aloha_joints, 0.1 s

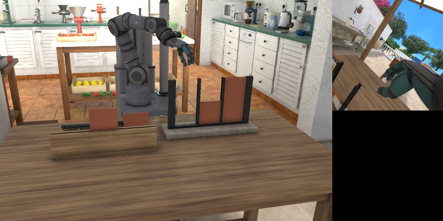R joints -74 -25 -47 109 -23 29 21, 477 153 1084, 29 31 -91, 90 24 37, 26, tips 13 20 104, 20 58 106, 6 59 106. Torso joints 419. Base. Camera 1632 -156 1339, -92 18 -36, 19 98 1
[-1.284, -0.432, -0.812, 1.902, -0.410, 0.507, 0.366, 0.33, 0.013, 0.020, 0.104, 0.020, 0.058, 0.106, 0.006, 0.059, 0.106, 0.419, 0.000, 0.000, 0.000]

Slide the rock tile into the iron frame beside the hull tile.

[-1.269, -0.725, -0.952, 2.025, -0.437, 0.424, 0.084, 0.33, 0.013, 0.020, 0.104, 0.020, 0.058, 0.106, 0.005, 0.058, 0.106, 0.419, 0.000, 0.000, 0.000]
